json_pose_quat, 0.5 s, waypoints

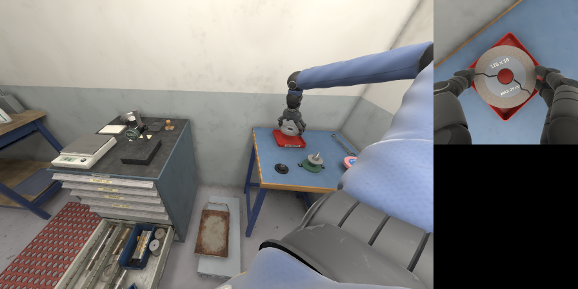R 581 -922 91, 5 -39 -92, -98 -17 2, 115, tips 0 -70 177, 15 66 178, -15 67 178. Base. Head -32 38. Camera 128 -57 628, 67 -40 -63, -52 -85 0
{"arm": {"position": [0.581, -0.922, 0.091], "rotation": [0.137, 0.752, -0.628, 0.149], "gripper": 0.115, "thumb": [0.000, -0.070, 0.177], "index": [0.015, 0.066, 0.178], "middle": [-0.015, 0.067, 0.178]}, "base": [0.000, 0.000, 0.000], "head": [-0.550, 0.671]}

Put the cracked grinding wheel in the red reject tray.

{"arm": {"position": [0.581, -0.921, 0.063], "rotation": [0.137, 0.752, -0.626, 0.153], "gripper": 0.100, "thumb": [0.000, -0.036, 0.176], "index": [0.015, 0.039, 0.178], "middle": [-0.015, 0.039, 0.178]}, "base": [0.000, 0.000, 0.001], "head": [-0.548, 0.671]}
